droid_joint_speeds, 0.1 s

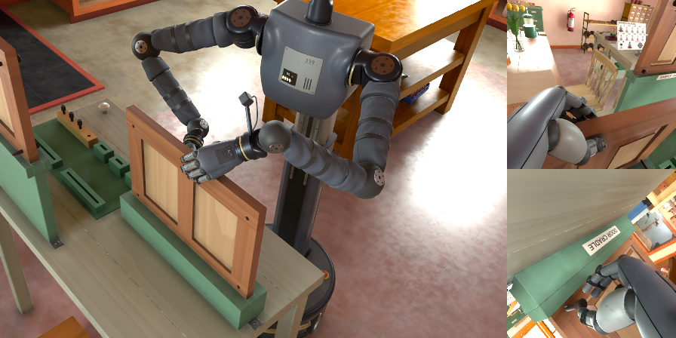R joints 53 61 -121 119 -65 -63 21, 445 -234 103, 97 -25 0, 24 91 -34, 21, tips 15 29 125, 24 64 125, 6 65 125, -10 40 66, -21 39 60. L joints 62 19 -41 90 69 -67 45, 599 -40 380, -20 -68 -70, -94 33 -6, 18, tips 17 -31 124, 22 -65 126, 5 -63 125, -12 -62 121, -26 -60 108. Torso joints 835. Base. Camera 1399 510 1194, -69 -33 -65, -51 86 10

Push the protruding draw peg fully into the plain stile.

[0.00, 0.00, 0.00, 0.00, 0.00, 0.00, 0.00, 0.89, 0.000, 0.011, 0.001, 0.000, -0.010, 0.001, 0.000, -0.011, 0.001, 0.000, 0.000, 0.000, 0.000, 0.000, 0.000, 0.00, 0.00, 0.00, 0.00, 0.00, 0.00, 0.00, 0.96, 0.000, 0.000, 0.000, 0.000, 0.000, 0.000, 0.000, 0.000, 0.000, 0.000, 0.000, 0.000, 0.000, 0.000, 0.000, 0.000, 0.000, 0.000, 0.00]
